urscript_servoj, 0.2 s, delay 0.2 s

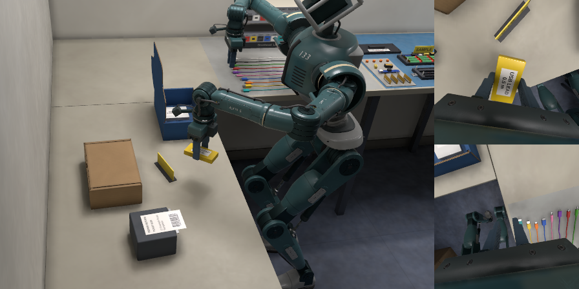R joints 105 69 -88 137 -74 97 -111, 299 -240 162, 0 0 -100, 1 -100 0, 26. L joints 100 50 -98 88 96 -91 1, 510 291 124, 0 1 -100, -60 -80 -1, 49. Torso joints 339. Base. Camera 792 1583 1105, -20 -79 -58, -98 19 8
servoj([1.8407, 1.2038, -1.5408, 2.3953, -1.2989, 1.6891, -1.9409]) # right
rq_move(194) # right
servoj([1.7461, 0.8808, -1.7049, 1.5414, 1.6755, -1.5817, 0.0095]) # left
rq_move(142) # left
set_torso([0.339])
set_base([0.000, 0.000, 0.0000])

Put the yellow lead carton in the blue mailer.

servoj([1.7429, 0.6308, -1.6976, 1.5692, 1.7074, -1.5487, 0.6726]) # left
rq_move(149) # left
set_base([0.000, 0.000, -0.0001])
